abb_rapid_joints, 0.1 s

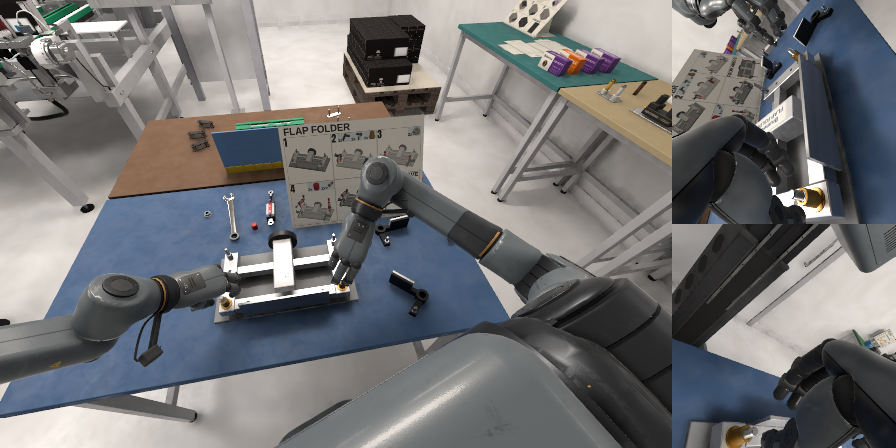R joints 7 50 -14 103 -85 98 69, 377 -187 131, 10 23 -97, -68 73 11, 31, tips 17 23 124, 26 70 125, 6 71 125, -13 40 66. L joints 86 69 -126 118 -20 -5 75, 462 83 96, 29 0 -96, -14 99 -4, 30, tips 17 -24 123, 26 -70 124, 6 -70 124, -13 -40 67. Torso joints 757. Base. Head -27 50. Camera 119 -34 657, 57 -29 -77, -45 -89 0
T_ROB_R: MoveAbsJ [7.3,49.6,-14.0,102.5,-85.0,98.1,69.1], vmax, fine, tool0;
T_ROB_R: g_MoveTo 31.0;
T_ROB_R: Set_thumb [17.4,22.7,124.1];
T_ROB_R: Set_index [25.6,69.9,124.7];
T_ROB_R: Set_middle [5.6,70.6,124.7];
T_ROB_R: Set_ring [-13.1,40.3,66.5];
T_ROB_L: MoveAbsJ [86.3,68.6,-125.6,117.6,-20.1,-4.5,74.9], vmax, fine, tool0;
T_ROB_L: g_MoveTo 29.8;
T_ROB_L: Set_thumb [16.6,-23.7,123.4];
T_ROB_L: Set_index [25.7,-70.3,124.3];
T_ROB_L: Set_middle [5.6,-69.7,124.5];
T_ROB_L: Set_ring [-13.1,-40.2,66.5];
Set_torso [756.8];
Set_base [0.0,0.0,0.0];
Set_head [-26.6,50.4];

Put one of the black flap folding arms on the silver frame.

T_ROB_R: MoveAbsJ [7.3,49.5,-14.0,102.5,-85.0,98.1,69.1], vmax, fine, tool0;
T_ROB_R: g_MoveTo 31.2;
T_ROB_R: Set_thumb [17.3,22.9,124.1];
T_ROB_R: Set_index [25.6,69.7,124.7];
T_ROB_R: Set_middle [5.6,71.1,124.8];
T_ROB_R: Set_ring [-13.2,40.0,66.1];
T_ROB_L: MoveAbsJ [93.7,70.3,-129.7,120.6,-17.9,-3.5,75.8], vmax, fine, tool0;
T_ROB_L: g_MoveTo 29.9;
T_ROB_L: Set_thumb [16.8,-23.8,123.4];
T_ROB_L: Set_index [25.8,-70.4,124.3];
T_ROB_L: Set_middle [5.6,-69.5,124.4];
T_ROB_L: Set_ring [-13.3,-40.7,66.1];
